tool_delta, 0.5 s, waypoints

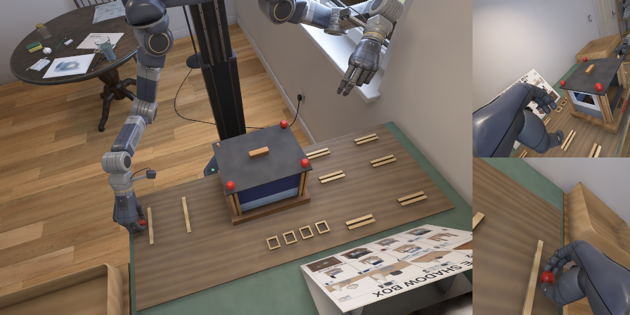R -431 828 353, 0 100 0, 1 0 -100, 16, tips 15 30 124, 24 62 125, 6 61 125, -10 40 62, -21 39 57. L 260 552 635, -34 91 -23, 32 34 88, 38, tips 15 -20 124, 24 -73 125, 6 -74 126, -10 -40 66, -22 -39 60. Base. Camera 1708, -10 80 59, 99 12 0

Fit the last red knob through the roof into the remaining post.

R532483435500500491485t501515495i499492497m500492497r500500496l500500497 L500500500500500500501t500500500i500500500m500500500r500500500l500500499 B500500500
